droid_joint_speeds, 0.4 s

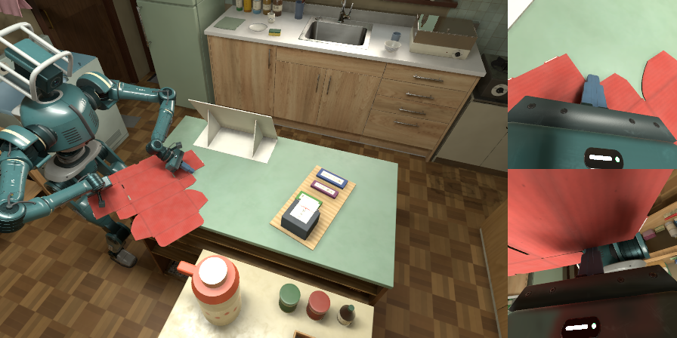R joints 90 51 -120 132 -71 57 -83, 198 -124 866, -51 31 -80, -52 -85 0, 0. L joints 76 29 -98 103 -152 83 98, 550 119 878, 69 18 -70, 24 -97 -2, 0. Torso joints 388. Base. Camera 1176 -680 1945, -24 63 -74, 94 35 -1

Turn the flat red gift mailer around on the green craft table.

[0.01, 0.08, -0.01, -0.01, 0.02, 0.11, -0.19, 1.00, -0.03, 0.01, 0.01, 0.11, -0.01, 0.19, 0.14, 1.00, -0.001, 0.000, 0.000, 0.000]
